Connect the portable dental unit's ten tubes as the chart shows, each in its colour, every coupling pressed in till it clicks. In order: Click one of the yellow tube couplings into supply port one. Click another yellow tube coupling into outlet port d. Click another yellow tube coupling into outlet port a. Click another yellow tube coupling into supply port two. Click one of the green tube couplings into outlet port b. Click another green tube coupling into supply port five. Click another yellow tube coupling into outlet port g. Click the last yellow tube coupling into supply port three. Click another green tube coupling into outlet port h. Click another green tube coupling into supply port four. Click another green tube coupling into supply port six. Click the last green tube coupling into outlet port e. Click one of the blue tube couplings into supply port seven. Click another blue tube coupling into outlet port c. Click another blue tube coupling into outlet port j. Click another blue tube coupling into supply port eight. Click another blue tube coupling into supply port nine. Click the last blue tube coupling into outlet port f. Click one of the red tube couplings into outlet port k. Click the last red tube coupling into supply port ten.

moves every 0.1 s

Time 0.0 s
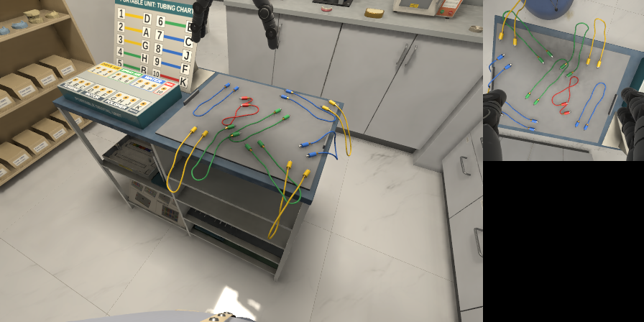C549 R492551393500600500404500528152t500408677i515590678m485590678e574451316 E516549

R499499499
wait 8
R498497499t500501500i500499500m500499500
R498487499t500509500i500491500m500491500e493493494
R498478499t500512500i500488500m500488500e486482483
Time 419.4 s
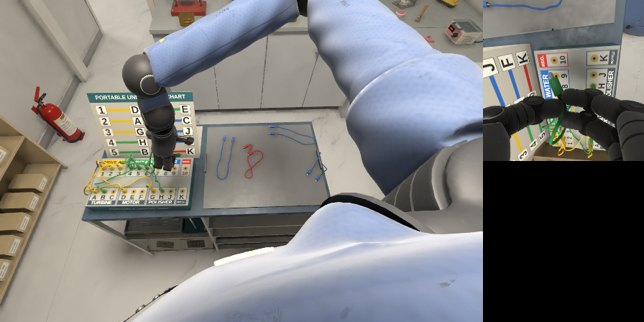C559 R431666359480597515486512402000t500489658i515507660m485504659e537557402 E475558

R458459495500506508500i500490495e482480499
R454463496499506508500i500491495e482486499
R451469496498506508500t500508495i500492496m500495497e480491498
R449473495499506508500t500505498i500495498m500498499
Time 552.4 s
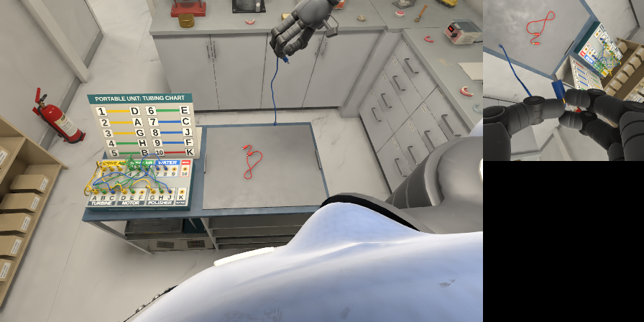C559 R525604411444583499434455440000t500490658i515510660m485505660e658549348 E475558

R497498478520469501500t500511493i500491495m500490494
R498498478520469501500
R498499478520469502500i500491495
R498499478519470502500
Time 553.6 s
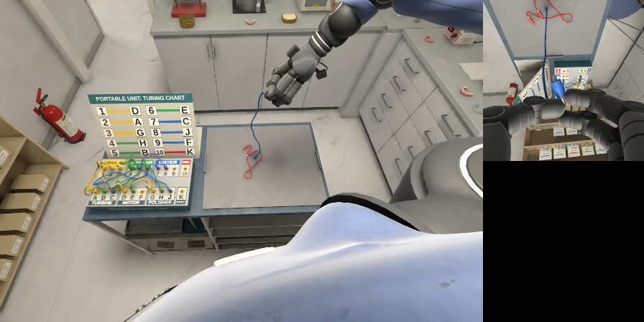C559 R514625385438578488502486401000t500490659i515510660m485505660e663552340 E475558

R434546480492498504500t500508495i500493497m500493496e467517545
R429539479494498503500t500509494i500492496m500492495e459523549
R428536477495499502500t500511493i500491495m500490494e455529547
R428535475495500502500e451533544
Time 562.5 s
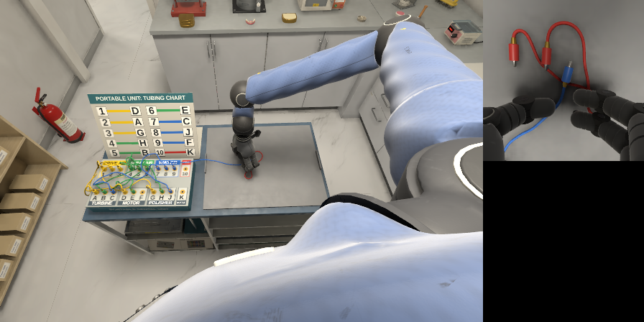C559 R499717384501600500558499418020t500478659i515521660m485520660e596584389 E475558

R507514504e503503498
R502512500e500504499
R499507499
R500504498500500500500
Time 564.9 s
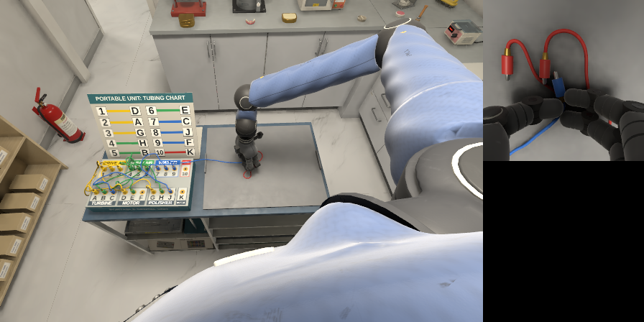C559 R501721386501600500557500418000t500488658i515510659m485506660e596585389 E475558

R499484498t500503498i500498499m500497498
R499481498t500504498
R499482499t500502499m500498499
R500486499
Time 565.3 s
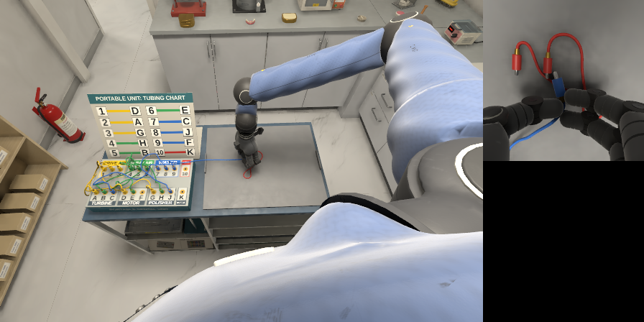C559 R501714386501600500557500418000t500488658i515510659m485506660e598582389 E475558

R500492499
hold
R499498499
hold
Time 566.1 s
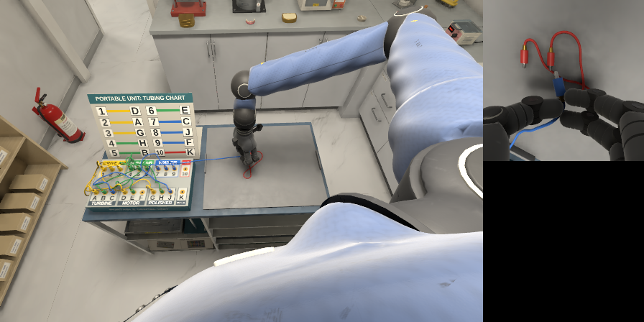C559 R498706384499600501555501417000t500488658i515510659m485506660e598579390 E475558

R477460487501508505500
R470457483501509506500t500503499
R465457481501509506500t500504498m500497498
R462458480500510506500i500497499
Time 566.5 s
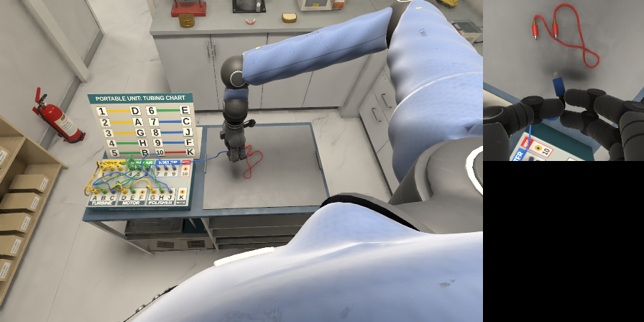C559 R484687378490599504542508410000t500489658i515510659m485506660e595573392 E475558

R461459480500510507500t500504498m500496498e484490507
R460461480500510507500t500505497e481489508
R459462480500510507500i500496498m500495498e478489509
R456465481500509507500t500506497e473492509
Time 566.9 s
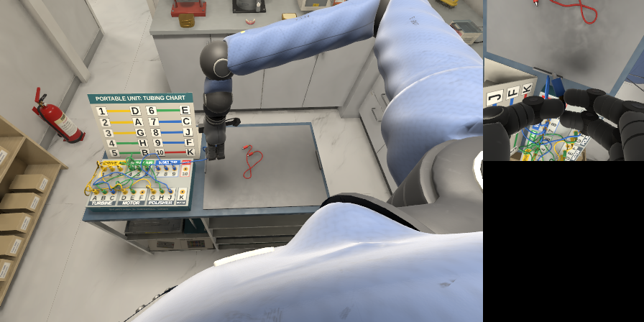C559 R466670369480598506527512404000t500489658i515509659m485506660e585568396 E475558

R454467483499509507500i500495498e472491509
R451471485499509507500t500506496m500494497
R448475487499509508500t500507496i500495497
R446480489499510508500i500494497m500493497
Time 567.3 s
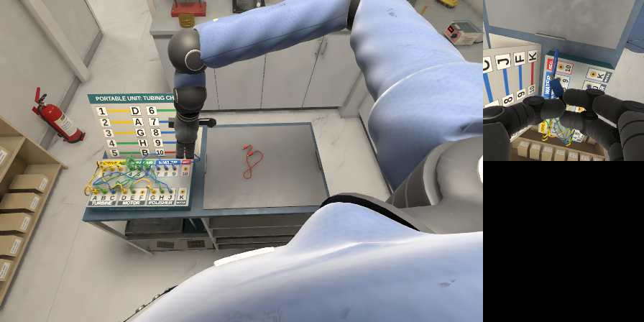C559 R444658363470595508511512401000t500490658i515509659m485506660e568565400 E475558

R445482491499510508500t500508496e462502504
R444484492498509508500t500508495m500492496e462502502
R443485492498509508500t500509495i500494497e464503502
R443486492499509508500t500510494i500493496m500491495e463505501
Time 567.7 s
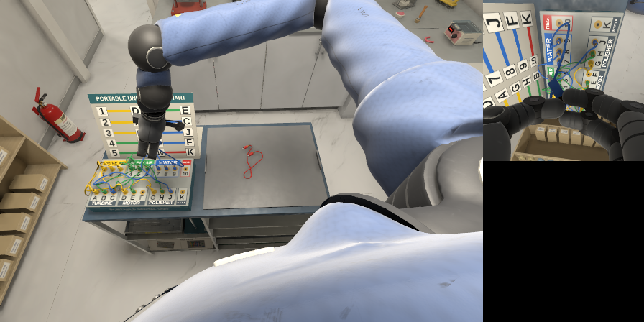C559 R419652360462592510495509401000t500490658i515508659m485506660e549565402 E475558

R444486492499509508500e463507499
R444485492498509509500i500492496m500490495e465506497
R444485492497509509500t500511493i500492495
R444486493498508509500m500490494
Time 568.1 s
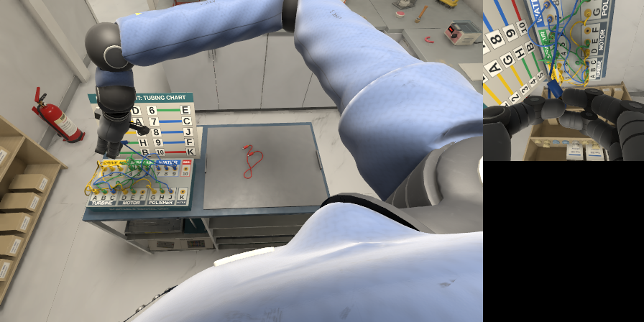C559 R394645357453587513481504402000t500490658i515507660m485505660e530566400 E475558

R444489492498508509500i500492495
R446497490497509509500m500489494
R454511488497509509500e476525491
R479531487497508509500e502540493
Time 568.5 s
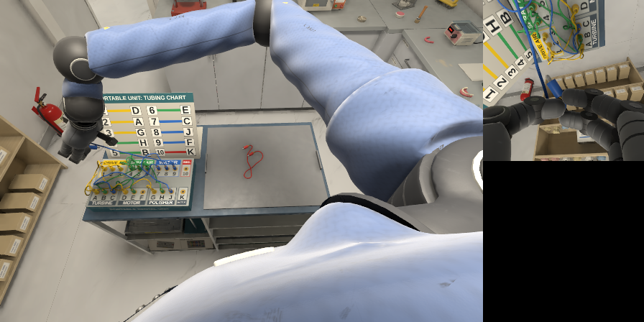C559 R373647353444582515468496405000t500490658i515507660m485505660e515573397 E475558

R507546488497508510500e530554494
R525553489496508510500e549560494
R531553491496507510500e557558491
R530553491496507510500m500490494e560556487
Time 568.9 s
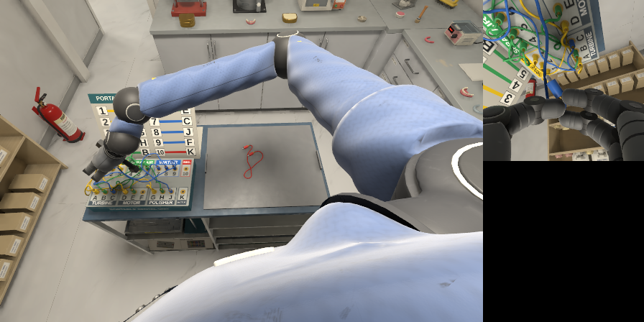C559 R382670349436575517458485411000t500490658i515507660m485505660e529595393 E475558

R527554491496507509500t500509495i500494497m500492496e559554483
R522553492496506509500t500506497i500496498m500494497e553547481
R517550494496506508500t500504498i500498499m500495498e544540481
R512542497497504507500t500503498m500496498e531531483
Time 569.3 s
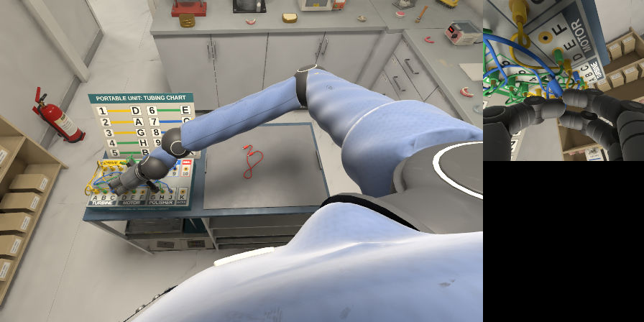C559 R389692347430569519452474416000t500490659i515508660m485506661e548615386 E475558

R507533499499502505500e520521488
R503519499500501503500
hold
R501501499
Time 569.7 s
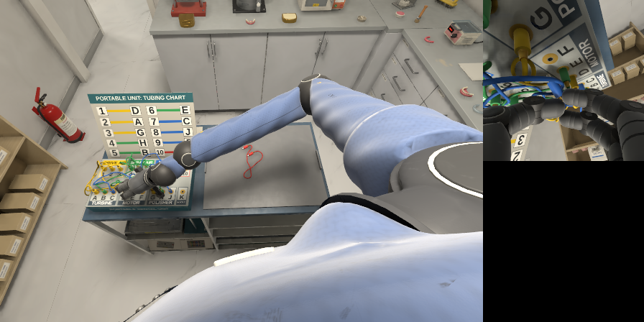C559 R390698347428566519452471417000t500490659i515507660m485505661e552621383 E475558

R501500499500500500500
R500500499i500498499
hold
hold
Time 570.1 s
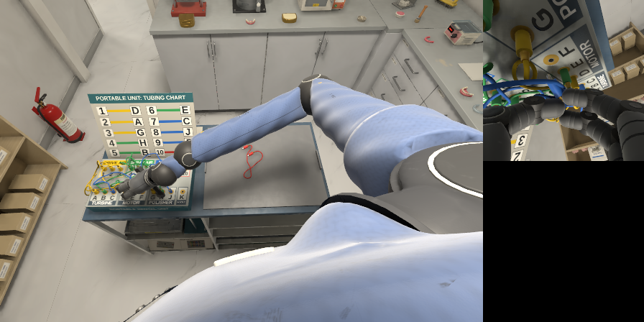C559 R390698347428566519452471417000t500490659i515507660m485505661e553621383 E475558

hold
hold
R499500498
hold
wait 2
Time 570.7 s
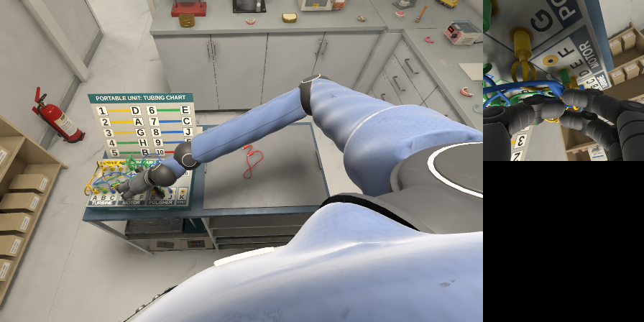C559 R390699347428566519452471417000t500490659i515507660m485505661e553621383 E475558

R501503494
R502506490
R501506492
R499506497
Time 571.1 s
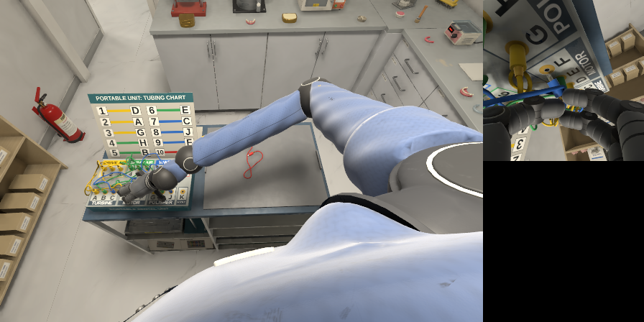C559 R391701345428566519452471417000t500490659i515508660m485505661e553623382 E475558

R499506499t500504498
R500505499
hold
R501502499
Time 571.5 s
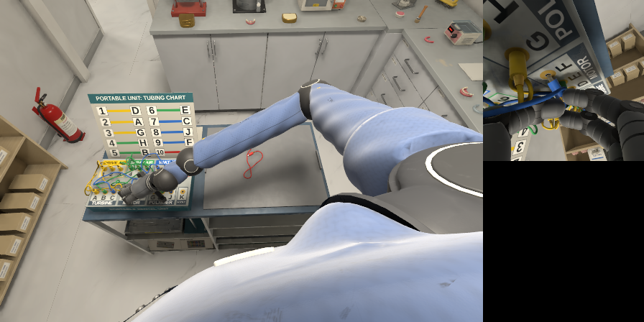C559 R391703345428566519452471417000t500490659i515508660m485505661e553624381 E475558

R504501499
R506500499
R509499500t500503498
R510499500t500504498i500497498
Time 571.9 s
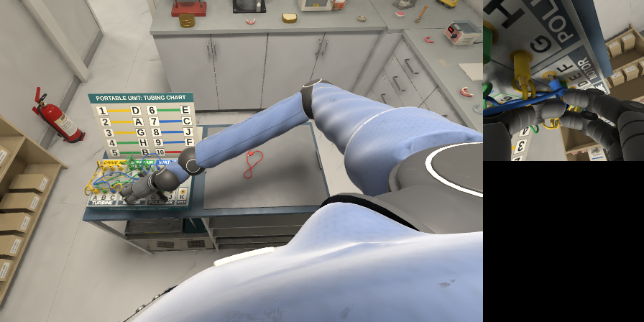C559 R393702345428566519452471417000t500490659i515509661m485506661e556623381 E475558

R510499500m500495498
R509500500t500505497i500495497m500495497e508495502
R506501500
hold
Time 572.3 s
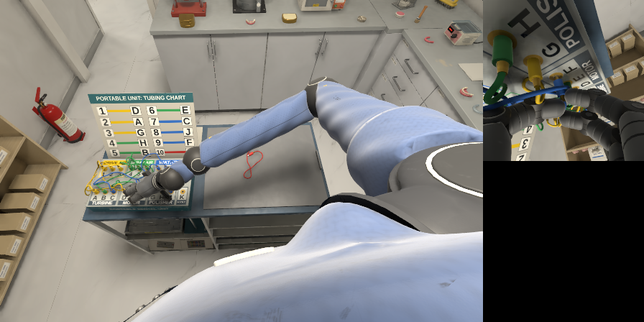C559 R396701345427566519452471417000t500490659i515511661m485506661e558622382 E475558

Rt500506496i500493496m500494497
hold
Rt500507495i500492495m500493496
R502503500
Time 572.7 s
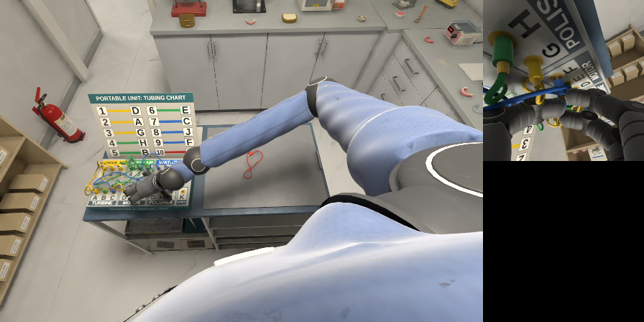C559 R396701345427566519452471417000t500490659i515511661m485506660e558622382 E475558

R503505500
R502507500t500508495i500491495m500492496
R502509500
R502509500t500509494i500489494m500491495
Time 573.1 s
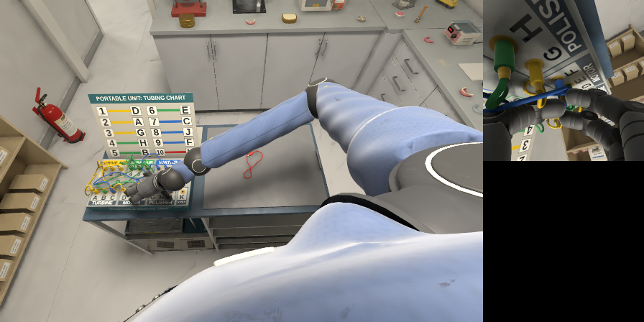C559 R396703346427566519452471417000t500491658i515511661m485506660e558623382 E475558

R502510500
hold
Rt500510494i500488494m500490495
hold
Rt500511493i500487494m500489495
hold
R501503499t500505495i500493495m500496496
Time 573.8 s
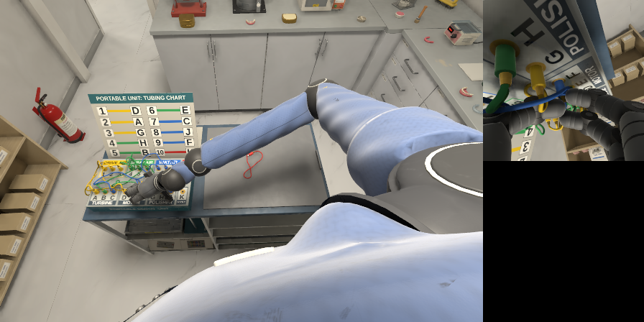C559 R396704346427566519452471417000t500491659i515511661m485506660e558623382 E475558

R501500499t500494500i500503498m500508499
R501499499t500486500i500510499m500516500
R502497499t500484501i500512500m500518501
R502496498t500486501m500514501
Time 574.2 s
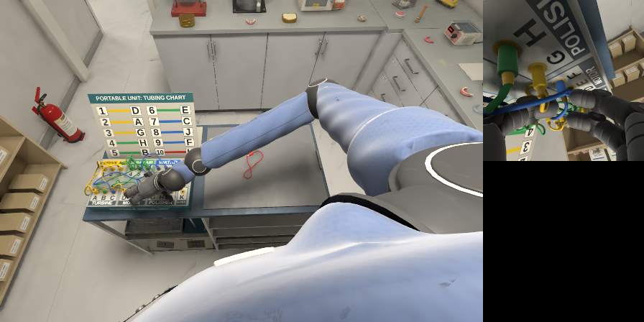C559 R397703345428566519452471417016t500480658i515519660m485518660e559623381 E475558

R502495498t500491500i500504500m500505500
R503492498
R505489498t500499500
R508486497t500503500e508490505
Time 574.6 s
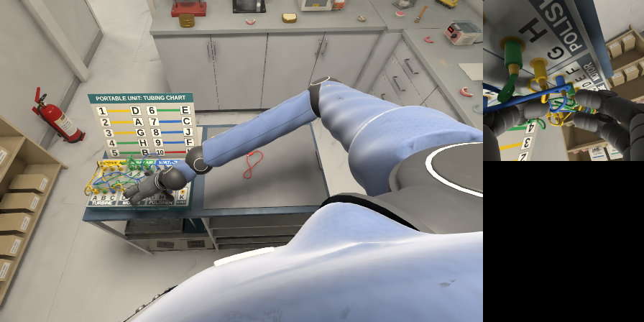C559 R399700345428566519452471417029t500471658i515523660m485523660e561622382 E475558

R509484496t500504500
R508485496t500504500
R506488496
R503493498
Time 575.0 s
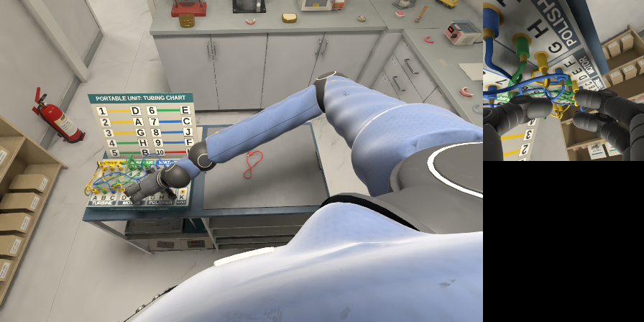C559 R402694344428566519452471417025t500476658i515523660m485523660e564619383 E475558

hold
hold
R509494503498501499500t500503500i500496500m500496500
R522490508496504499500t500501500i500499500m500499500
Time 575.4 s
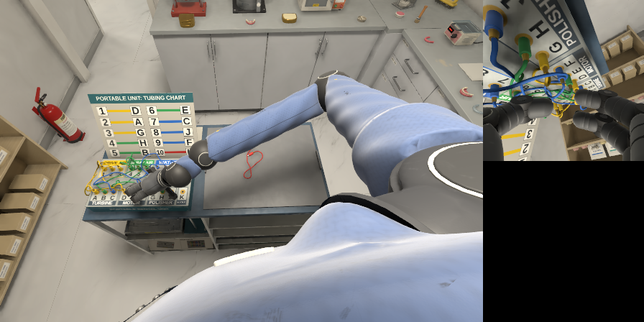C559 R406692345428567519450470419022t500477658i515521660m485522660e569616384 E475558

R533489513491508497500t500504498i500496499m500496499e530483504
R541490515486512495500t500500499i500499500m500499500e531477506
R547493518483516494500t500504498i500496498m500496498e533474505
R551497518482518493500t500500501i500500501m500499500e534474504
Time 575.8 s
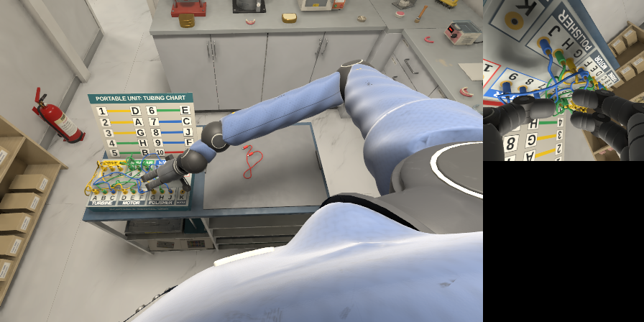C559 R422690352435574518436460435018t500479657i515519659m485520659e580609385 E475558

R552498519483518493500t500502500i500498500m500498500e533474502
R553499519483519492500t500498501i500501501m500501501e532474501
R553499519483520492500t500500501m500500501e530473500
R553500520484520491500
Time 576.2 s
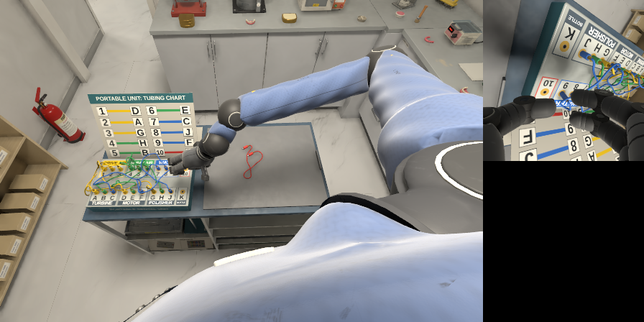C559 R446689361447584514417454468017t500479658i515518660m485519660e594598385 E475558

R552502521485521491500t500500501
R550503523486522491500
R549507525487522491500e522480496
R548510527488522490500e519482497
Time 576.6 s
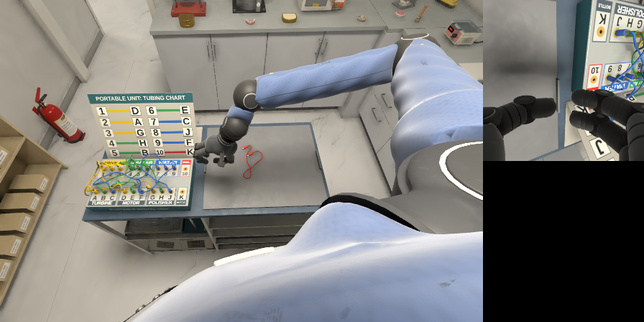C559 R469691371462592511408461506017t500479659i515519660m485519660e606590383 E475558

R546511529489522490500e516487496
R545513531490523490500e514490496
R544514531491524490500e510492497
R545514531492524490500e508493497
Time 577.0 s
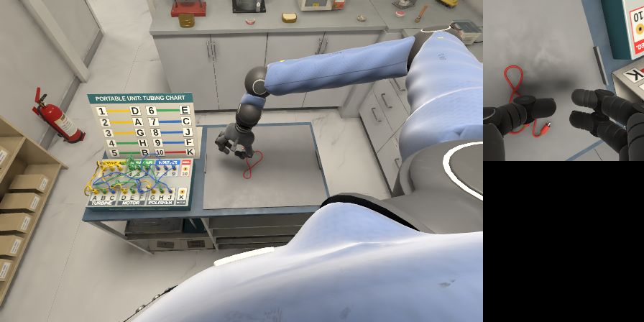C559 R489697385477597506413477543017t500479659i515519660m485519660e613585381 E475558

R544514531494523489500e506496498
R543514531495523489500e503498499
R540516528495523490500e500500500
R536517525496520491500e498501501
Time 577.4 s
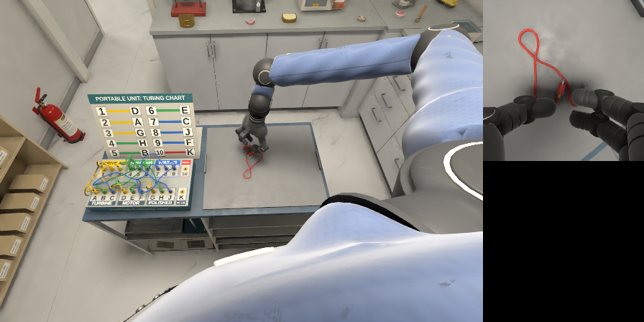C559 R509705399493600502432494573017t500479659i515519660m485519660e615584380 E475558

R525520517498515493500
R514520509500509495500
R505512503501504497500
hold
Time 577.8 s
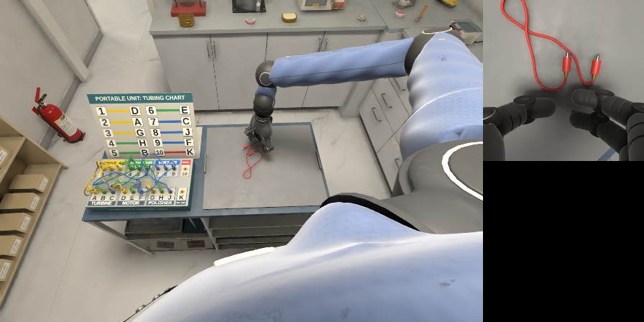C559 R517713404501600500444500583017t500479659i515519660m485519660e613586380 E475558

hold
hold
hold
R494504495501500501500
